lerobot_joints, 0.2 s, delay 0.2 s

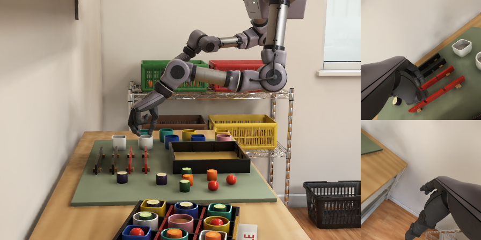R joints -35 45 130 16 -54 34, 340 -379 190, 0 0 -100, 100 0 0, 96, tips 15 -12 123, 26 105 124, 5 106 125, -16 106 122, -40 102 103. L joints 0 10 101 9 -64 2, 486 328 120, 0 0 -100, -100 0 0, 19, tips 15 -30 124, 22 -64 125, 5 -64 125, -11 -40 66, -27 -38 60. Torso joints 732. Base. Camera 482 1916 478, -7 -98 -20, -100 7 0
{"right_j1.pos": -34.8, "right_j2.pos": 45.3, "right_j3.pos": 130.0, "right_j4.pos": 15.9, "right_j5.pos": -54.2, "right_j6.pos": 34.4, "right_grip.pos": 100, "right_thumb_x.pos": 15.0, "right_thumb_y.pos": -12.1, "right_thumb_z.pos": 123.1, "right_index_x.pos": 25.9, "right_index_y.pos": 105.4, "right_index_z.pos": 124.4, "right_middle_x.pos": 5.0, "right_middle_y.pos": 106.3, "right_middle_z.pos": 125.3, "right_ring_x.pos": -16.1, "right_ring_y.pos": 106.2, "right_ring_z.pos": 121.7, "right_little_x.pos": -39.7, "right_little_y.pos": 102.0, "right_little_z.pos": 103.2, "left_j1.pos": 0.0, "left_j2.pos": 10.4, "left_j3.pos": 100.8, "left_j4.pos": 9.3, "left_j5.pos": -63.6, "left_j6.pos": 2.2, "left_grip.pos": 20, "left_thumb_x.pos": 15.2, "left_thumb_y.pos": -30.0, "left_thumb_z.pos": 124.2, "left_index_x.pos": 22.0, "left_index_y.pos": -64.0, "left_index_z.pos": 125.3, "left_middle_x.pos": 5.0, "left_middle_y.pos": -64.0, "left_middle_z.pos": 125.4, "left_ring_x.pos": -11.3, "left_ring_y.pos": -40.0, "left_ring_z.pos": 66.1, "left_little_x.pos": -27.0, "left_little_y.pos": -37.5, "left_little_z.pos": 59.5, "t1.pos": 732.0, "forward.pos": 0.0, "left.pos": 0.0, "turn_left.pos": 0.0}

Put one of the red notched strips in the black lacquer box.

{"right_j1.pos": -34.7, "right_j2.pos": 45.2, "right_j3.pos": 130.0, "right_j4.pos": 15.9, "right_j5.pos": -54.3, "right_j6.pos": 34.2, "right_grip.pos": 100, "right_thumb_x.pos": 15.0, "right_thumb_y.pos": -12.0, "right_thumb_z.pos": 123.1, "right_index_x.pos": 25.9, "right_index_y.pos": 105.4, "right_index_z.pos": 124.4, "right_middle_x.pos": 5.0, "right_middle_y.pos": 106.3, "right_middle_z.pos": 125.3, "right_ring_x.pos": -16.1, "right_ring_y.pos": 106.2, "right_ring_z.pos": 121.8, "right_little_x.pos": -39.7, "right_little_y.pos": 102.0, "right_little_z.pos": 103.2, "left_j1.pos": 0.0, "left_j2.pos": 9.5, "left_j3.pos": 92.4, "left_j4.pos": 9.2, "left_j5.pos": -55.4, "left_j6.pos": 0.5, "left_grip.pos": 20, "left_thumb_x.pos": 15.3, "left_thumb_y.pos": -29.7, "left_thumb_z.pos": 124.2, "left_index_x.pos": 21.8, "left_index_y.pos": -63.8, "left_index_z.pos": 125.8, "left_middle_x.pos": 5.0, "left_middle_y.pos": -64.5, "left_middle_z.pos": 125.2, "left_ring_x.pos": -11.3, "left_ring_y.pos": -40.0, "left_ring_z.pos": 66.2, "left_little_x.pos": -27.0, "left_little_y.pos": -37.6, "left_little_z.pos": 60.0, "t1.pos": 732.0, "forward.pos": -0.1, "left.pos": -0.3, "turn_left.pos": 0.0}
